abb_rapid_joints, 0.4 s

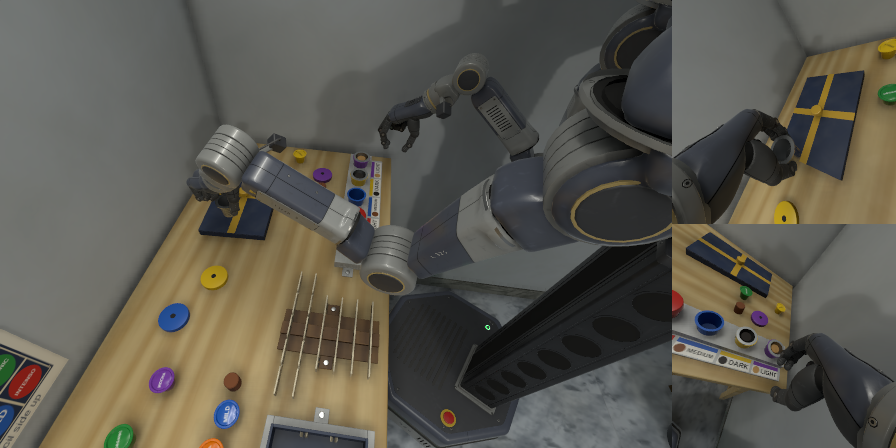R joints 0 5 -11 120 4 -87 -3, 427 -122 110, 2 1 -100, 96 26 2, 33, tips 15 23 124, 24 71 126, 7 71 126, -9 40 66, -21 39 60. L joints 13 36 7 79 14 -81 -28, 599 301 110, 2 0 -100, -98 18 -2, 29, tips 15 -25 124, 23 -69 126, 6 -69 126, -10 -42 57, -21 -41 52. Torso joints 565. Base. Camera 162 528 595, 36 -53 -77, -80 -60 4
T_ROB_R: MoveAbsJ [0.5,5.2,-11.1,120.4,3.7,-87.4,-3.1], vmax, fine, tool0;
T_ROB_R: g_MoveTo 33.3;
T_ROB_R: Set_thumb [14.5,22.5,124.3];
T_ROB_R: Set_index [23.7,70.9,125.6];
T_ROB_R: Set_middle [6.8,70.9,125.5];
T_ROB_R: Set_ring [-9.5,40.1,66.1];
T_ROB_R: Set_little [-21.0,39.3,59.5];
T_ROB_L: MoveAbsJ [12.6,36.0,7.1,79.3,13.8,-81.2,-27.8], vmax, fine, tool0;
T_ROB_L: g_MoveTo 29.3;
T_ROB_L: Set_thumb [14.7,-24.8,124.4];
T_ROB_L: Set_index [23.5,-68.9,125.7];
T_ROB_L: Set_middle [6.0,-69.3,125.6];
T_ROB_L: Set_ring [-10.0,-42.5,57.2];
T_ROB_L: Set_little [-21.3,-41.4,52.0];
Set_torso [564.9];
Set_base [0.0,0.0,0.0];

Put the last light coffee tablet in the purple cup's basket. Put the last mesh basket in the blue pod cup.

T_ROB_R: MoveAbsJ [4.7,-8.2,-6.9,132.1,9.8,-87.5,-15.1], vmax, fine, tool0;
T_ROB_R: g_MoveTo 33.6;
T_ROB_R: Set_thumb [14.7,22.8,124.4];
T_ROB_R: Set_index [23.7,70.9,125.5];
T_ROB_R: Set_middle [6.8,70.6,125.5];
T_ROB_R: Set_ring [-9.5,40.3,66.2];
T_ROB_R: Set_little [-21.2,39.4,59.3];
T_ROB_L: MoveAbsJ [4.0,24.7,3.8,96.1,9.6,-84.4,-16.1], vmax, fine, tool0;
T_ROB_L: g_MoveTo 14.2;
T_ROB_L: Set_thumb [15.3,-33.1,122.4];
T_ROB_L: Set_index [22.9,-64.5,124.8];
T_ROB_L: Set_middle [5.7,-64.8,124.3];
T_ROB_L: Set_ring [-10.1,-42.7,57.0];
T_ROB_L: Set_little [-20.9,-41.5,51.9];
